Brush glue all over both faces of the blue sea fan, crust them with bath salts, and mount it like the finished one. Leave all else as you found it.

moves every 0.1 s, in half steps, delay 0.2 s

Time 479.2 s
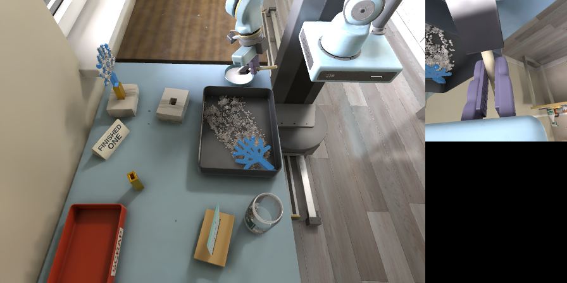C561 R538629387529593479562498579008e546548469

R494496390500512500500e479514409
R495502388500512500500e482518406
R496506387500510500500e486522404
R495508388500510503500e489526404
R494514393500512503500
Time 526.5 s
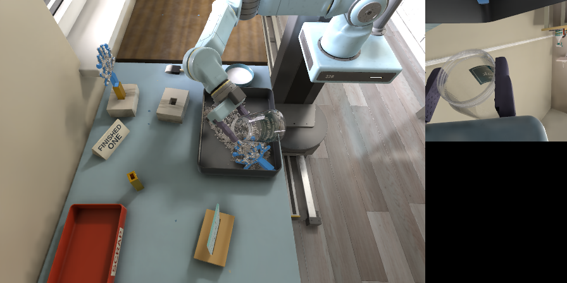C561 R529627335562553443564507576060e526597441

R500498500508500509500
R500498500
R500498500501500501500
R500500500
hold
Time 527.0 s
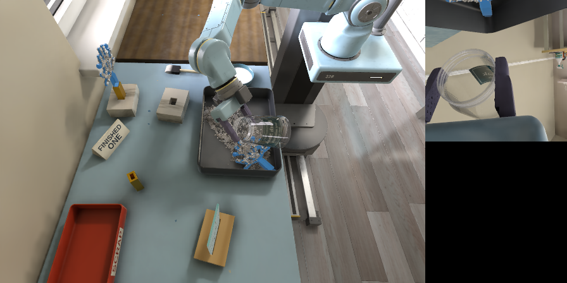C561 R529626335556564447563508577060e527591439

hold
hold
hold
hold
hold
hold
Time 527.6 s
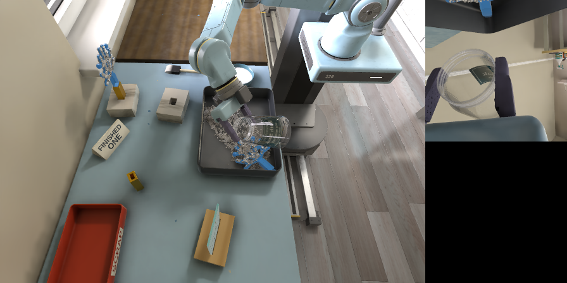C561 R529626335556564447563508577060e527591439

R500498500503498505500
R500494500506494511500
R503490500512488519500
R503488500517486529500
R503484497522482538500
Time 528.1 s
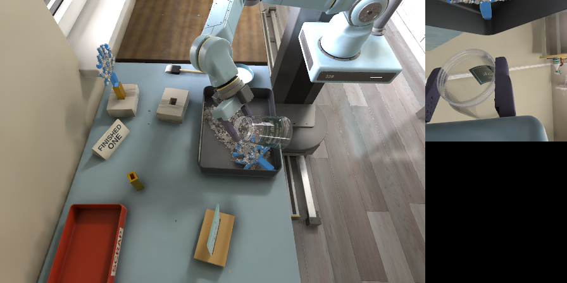C561 R529625335554569451560509579060e528588438

R501482499525478544500
R503482500525478547500e538424454
R501482501523478550500e539430459
R500482497520478550500
R501482490519478551500
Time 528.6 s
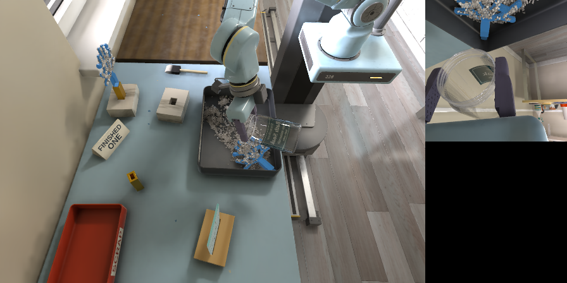C561 R530621335529593476541511591060e536569426

R502484480516478551500
R501486469514478550500
R500486457513478552500
R501484448509478553500e549474439
R501482442506478553500e548482441
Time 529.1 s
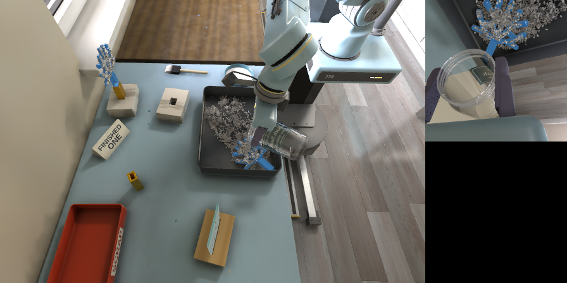C561 R530617329484598493516510598060e548552414

R496482438506478553500e548486441
R498480436503478554500e548490443
R498480436500478554500e545494449
R496482435497478554500
R496486435496478553500
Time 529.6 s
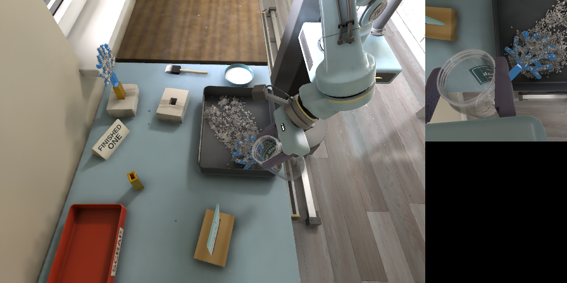C561 R530611312436576488489506599060e564547395

R495496437493476553500
R495506437492476551500e521530452
R492520442491480546500
R493532451492484539500
R497540465493486529500
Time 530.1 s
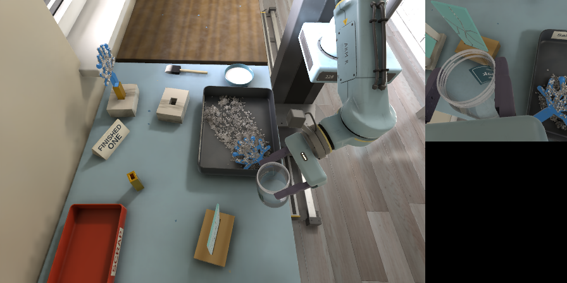C561 R528610295413538469467502594060e573552382

R499546477494490519500
R498546490496496510500e515528471
R501542496e521518473
R500530500e516510482
R499522501e509506490
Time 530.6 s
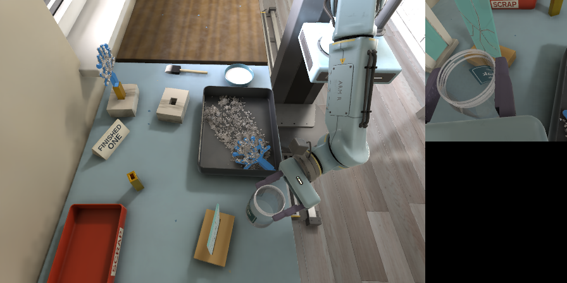C561 R528621289411521461460500592060e576561373

R500514500
hold
R499502501
hold
hold
hold
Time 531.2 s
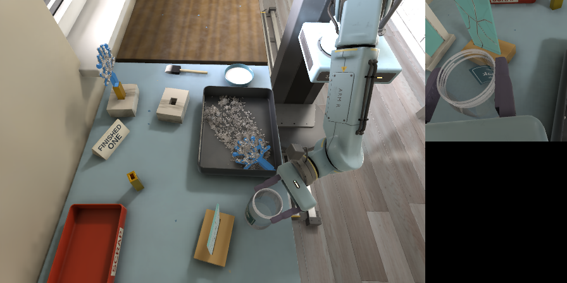C561 R528625289410521461460500592060e578562372

hold
hold
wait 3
R499502501
R500502503501500499511
R499502504
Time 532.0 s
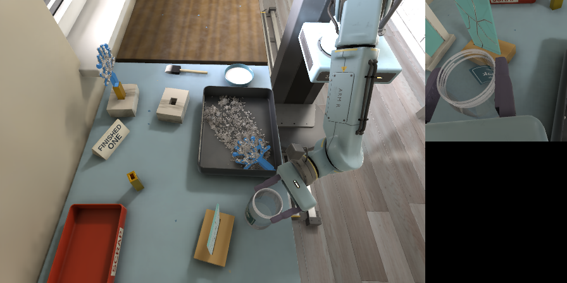C561 R528625289411521461460501592060e578562372

R499502504
R497500503
R502494504
R509492505
R519486509
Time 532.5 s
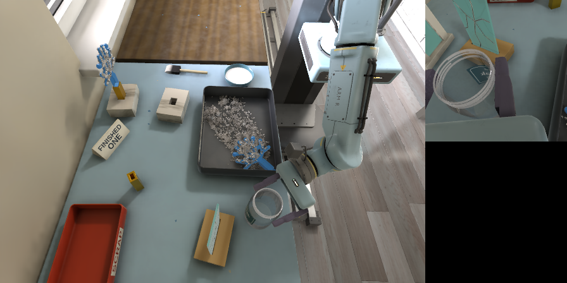C561 R528625290411522461460500592071e577562372

R531480514
R531478514
R525482508
R516486506
R512484505
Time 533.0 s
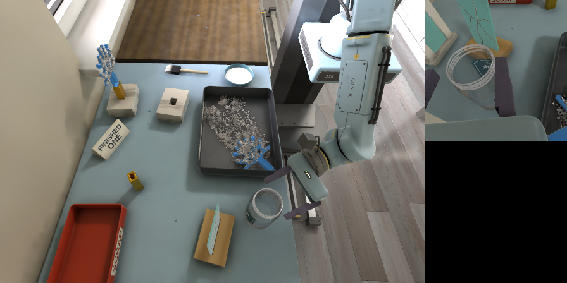C561 R534620293411522461460500592071e580556374

R512476505
R513468509501500499500
R515468522505498491485e498462533
R514474539507494483500e486450552
R506490559514492469463e474444571
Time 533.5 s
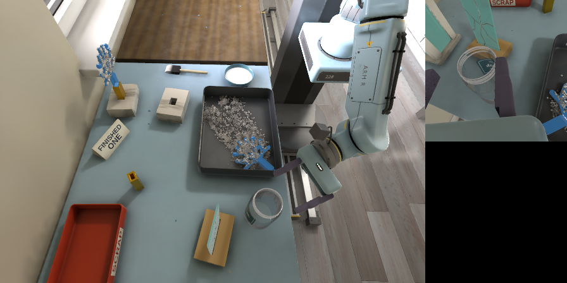C561 R538613296412525461459500591071e583548378

R502510576522488458500e463444587
R497528591525486450500e456452597
R497538596528484447500e456464597
R498544595530484449500e458476589
R497544594531484450500e447494587
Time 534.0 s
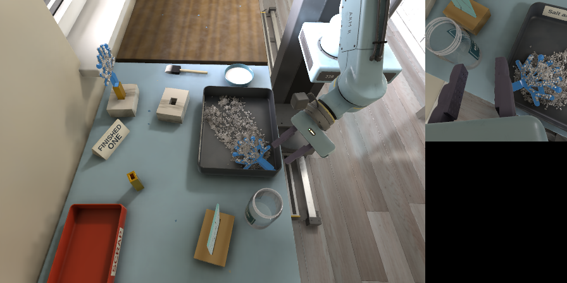C561 R539617317433563461449499586034e573535401

R497544591531486453500e435512582
R497546591531486453500e436522575
R498546592533486454500e429538571
R500550591533486457500e426554565
R499556585532486458500e435556549
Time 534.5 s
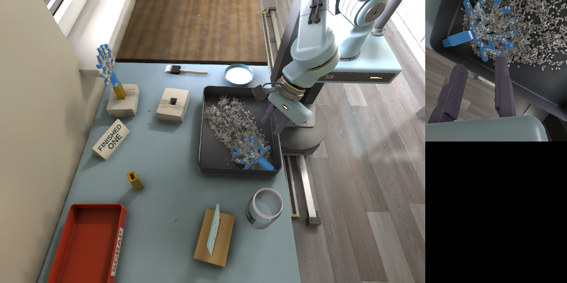C561 R538628342471593478437499577034e557538422

R500558569526488467500e452550527
R498558547520492478500e465544509
R499554528512496487500
R501546511
R500536503
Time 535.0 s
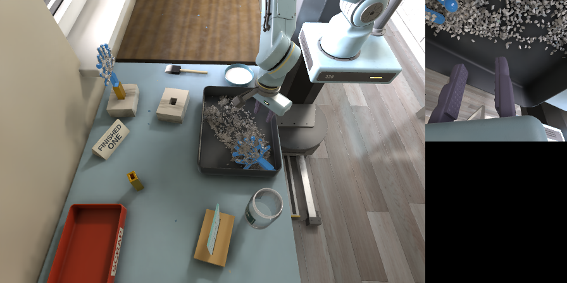C561 R537643358497600497430500571034e545550429

R500526500
R500514500
hold
hold
hold
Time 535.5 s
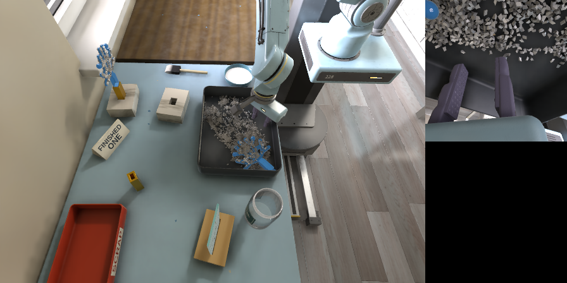C561 R538649358498600498430500571034e544553427

R500500500
hold
hold
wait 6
R500504500
R500508500
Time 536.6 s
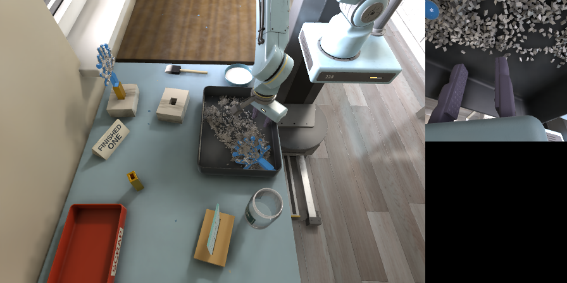C561 R538649358498600498430500571034e544553427

R500512500
R500514500
R500512500
R500508500
R500506500
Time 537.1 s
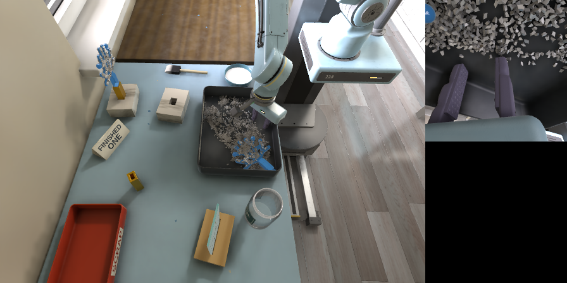C561 R538652358498600498430500571034e543554426

hold
R500502500
hold
hold
hold
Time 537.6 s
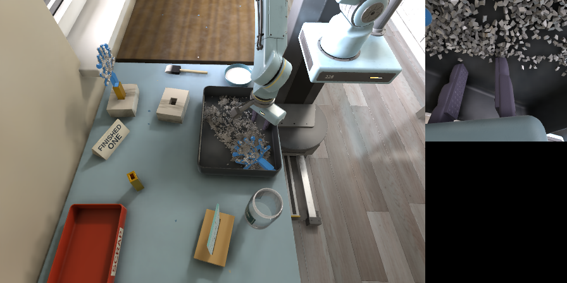C561 R538653358498600498430500571034e543555426

hold
hold
hold
hold
hold
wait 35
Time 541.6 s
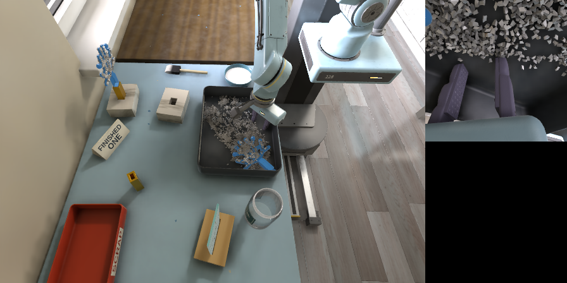C561 R538653358498600498430500571034e543555426

R497502497
R494500495
R488500489
R484498485
R480498480
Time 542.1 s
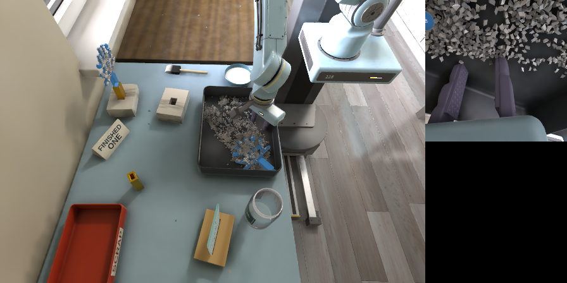C561 R537653357498600498430500571034e543555426

R480500480
R482500484
R488500489
hold
hold
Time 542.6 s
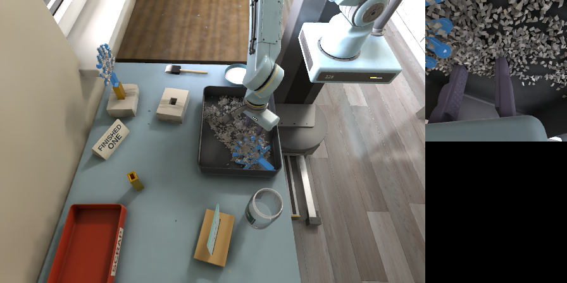C561 R532652353498600498430500571034e542558423

R499500499500500500492
hold
hold
hold
R500500500500500500492
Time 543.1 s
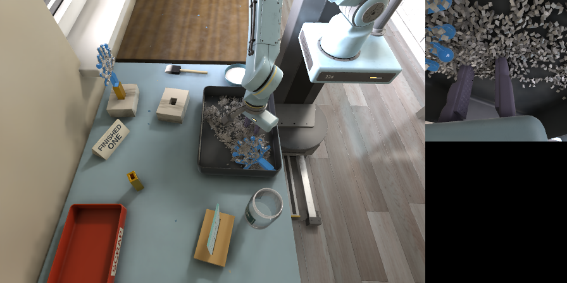C561 R531653352498600498430500571026e542559422

hold
hold
hold
R500500500500500500493
hold
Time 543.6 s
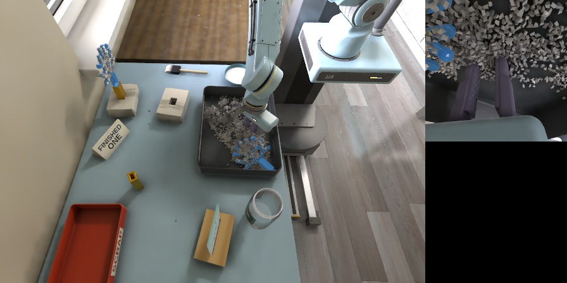C561 R531653352498600498430500571018e542559422

R500500500500500500497
hold
hold
hold
hold
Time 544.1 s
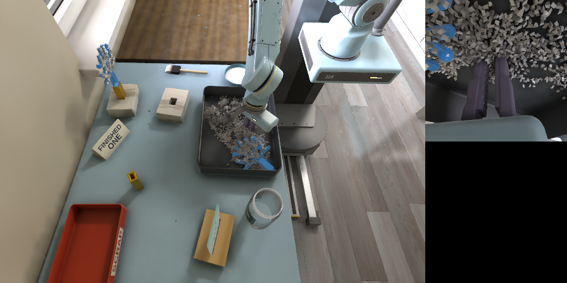C561 R531653352498600498430500571009e542559422

hold
R500500500500500500503
R500500500500500500503
R500500500500500500503
R500500500500500500495
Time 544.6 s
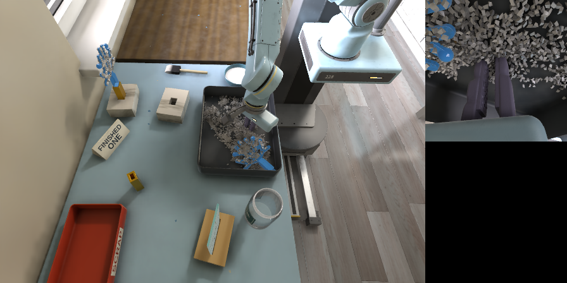C561 R531653352498600498430500571011e542559422

hold
hold
hold
hold
hold
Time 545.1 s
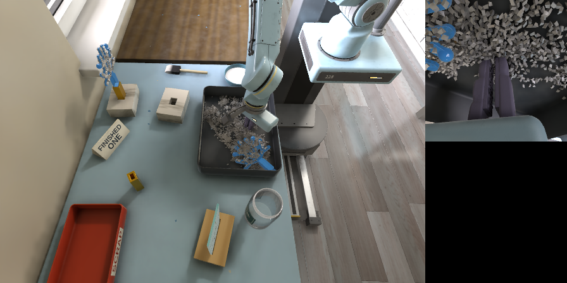C561 R531653352498600498430500571004e542559422

hold
hold
R500496500
R500492500
R500486500e500496506
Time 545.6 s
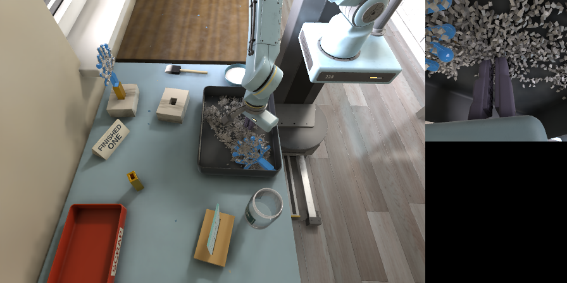C561 R531652352498600498430500571004e542559422

R500482500e502494507
R500480500e503490505
R500480500e504488504
R499484501e504492504
R500490500
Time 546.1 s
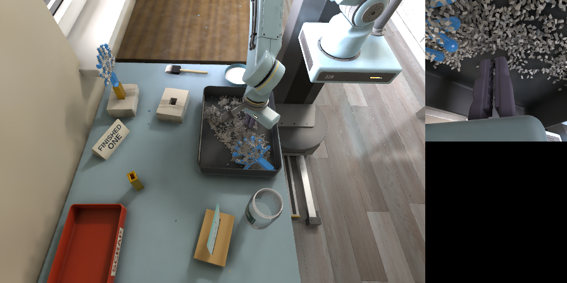C561 R531648352498600498430500571004e542556424

hold
R500498500
hold
hold
hold
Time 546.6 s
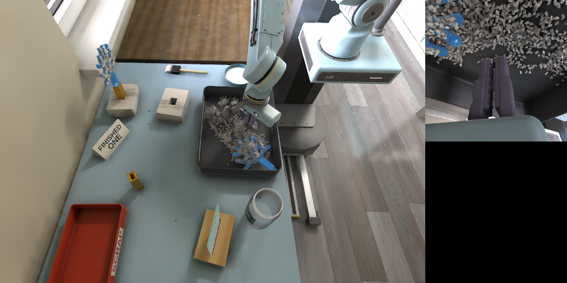C561 R531646352498600498430500571004e543556424

hold
hold
hold
hold
hold
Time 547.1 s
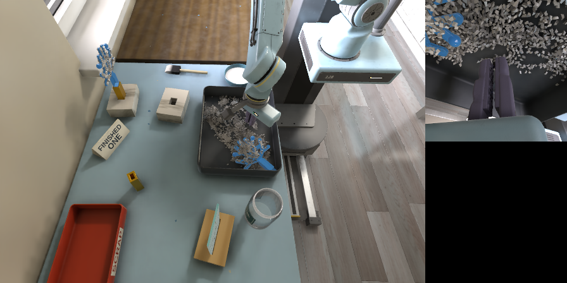C561 R531646352498600498430500571004e543556424

hold
hold
hold
hold
hold
